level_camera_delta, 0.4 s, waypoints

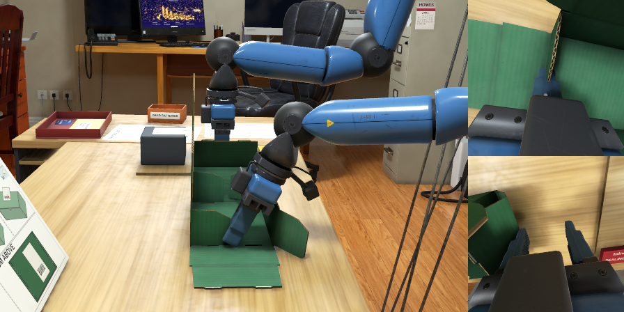R -21 343 1264, -1 100 0, -6 0 100, 59. L 6 401 957, -46 89 -4, -8 0 100, 2. Base. Camera 421, 1 26 97, 100 -2 0

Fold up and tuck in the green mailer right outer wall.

R501487471500500500501 L502512500501500497498 B500500500
